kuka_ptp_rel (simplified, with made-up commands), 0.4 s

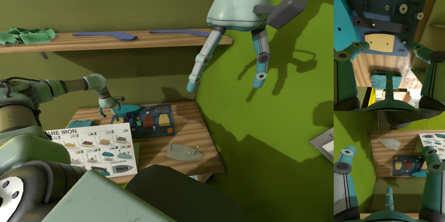R joints 161 -3 -132 83 -43 99 109, 383 22 556, 0 0 -100, 0 100 0, 142, tips 0 -82 147, 71 41 147, -71 41 147. L joints 104 78 -122 86 119 -85 98, 420 560 153, -1 0 -100, -40 -92 0, 94, tips 0 56 147, 48 -28 147, -47 -27 147. Torso joints 397. Base. Camera 112 25 679, 64 31 -70, 42 -91 -1

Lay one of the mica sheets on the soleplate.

L: PTP_REL {A1 -6.76, A2 -3.41, A3 -0.27, A4 -11.89, A5 3.17, A6 6.71, A7 19.88}
L: GRIP(94.4)
